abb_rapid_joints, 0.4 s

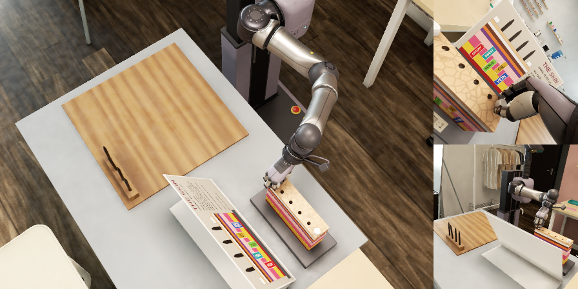R joints 82 -19 -116 81 84 -79 29, 524 -410 185, 0 0 -100, 2 -100 0, 13, tips 12 26 105, 18 51 107, 3 52 105, -11 44 102. Torso joints 735. Base. Camera 894 -854 1576, -37 24 -90, 58 82 -2
MoveAbsJ [81.8,-18.9,-115.7,81.4,83.7,-78.9,28.6], vmax, fine, tool0;
g_MoveTo 12.8;
Set_thumb [12.0,26.2,104.9];
Set_index [17.8,50.8,106.5];
Set_middle [2.8,52.5,105.4];
Set_ring [-10.9,43.9,102.4];
Set_torso [735.3];
Set_base [0.0,0.0,0.0];

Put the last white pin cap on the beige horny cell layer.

g_MoveTo 22.4;
Set_thumb [11.9,21.0,105.0];
Set_index [17.8,56.0,106.5];
Set_middle [2.8,58.4,105.5];
Set_ring [-10.9,49.9,102.3];
Set_base [0.0,-0.1,0.0];
